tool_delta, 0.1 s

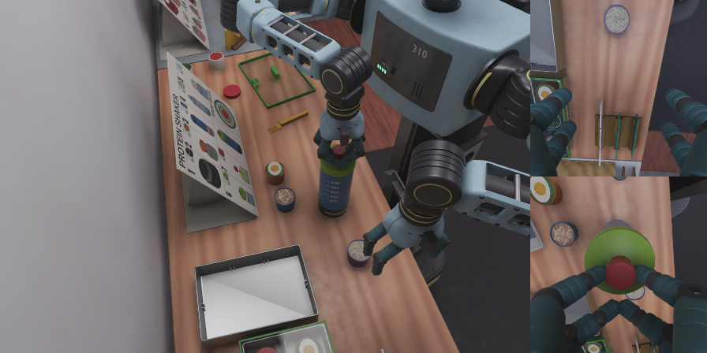R 108 647 527, 2 100 -1, 100 -2 -1, 21, tips 19 -17 131, 19 21 131, -19 6 127, -19 -5 127. L 188 634 297, 0 100 -1, 96 0 27, 88, tips 19 52 131, 19 -52 131, -19 -52 131, -19 52 131. Base. Camera 877, -6 80 60, 100 8 0

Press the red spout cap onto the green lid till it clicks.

R500500503500500500484t500516494i500475490m500491496r500508496 L500500500500500500499t500500500i500500500m500500500r500500500 B500500500
